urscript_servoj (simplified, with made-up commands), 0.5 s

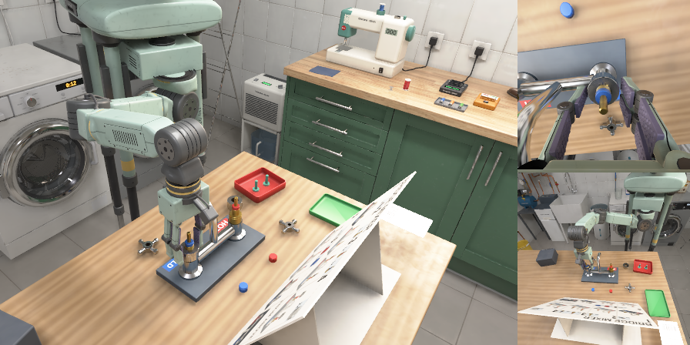R joints 66 105 -79 79 -77 103 6, 746 -240 86, 1 -1 -100, 18 -98 1, 47. Torso joints 600. Base. Camera 1291 -498 681, -65 52 -56, 59 80 6
servoj([1.1451, 1.8388, -1.3806, 1.3713, -1.3508, 1.8004, 0.0989])
rq_move(155)
set_torso([0.600])
set_base([0.000, 0.000, 0.0000])

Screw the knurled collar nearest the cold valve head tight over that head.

servoj([1.1397, 1.8391, -1.3862, 1.3536, -1.3557, 1.7995, -0.6092])
rq_move(193)
set_base([0.000, 0.000, -0.0001])
